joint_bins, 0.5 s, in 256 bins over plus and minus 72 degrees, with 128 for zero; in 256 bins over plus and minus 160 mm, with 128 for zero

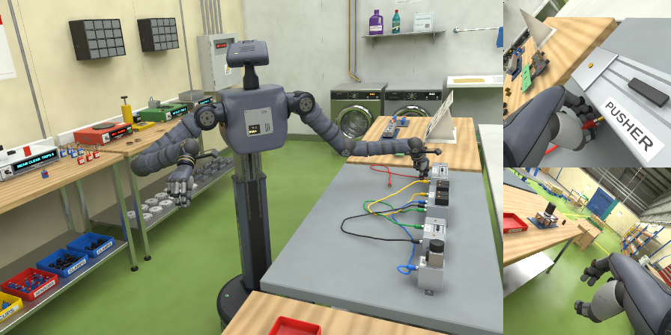R joints 3 61 0 133 18 -84 62, 489 -406 244, 32 -14 -94, 81 -47 35, 33, tips 15 23 125, 24 71 126, 6 71 125, -10 41 66, -21 39 60. L joints 2 39 50 63 -12 -81 68, 217 802 15, 0 0 -100, 53 -85 0, 10, tips 15 -33 124, 24 -58 126, 6 -59 125, -10 -40 62, -21 -39 56. Torso joints 791. Base. Camera 1734 -536 778, -90 27 -33, 31 95 -8

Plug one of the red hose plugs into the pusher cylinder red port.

127 128 129 128 128 128 128 87 128 128 128 128 128 128 128 128 128 128 128 128 128 128 128 121 128 134 147 131 115 126 0 128 128 128 128 129 128 128 129 128 128 128 126 128 128 126 128 128 128 128
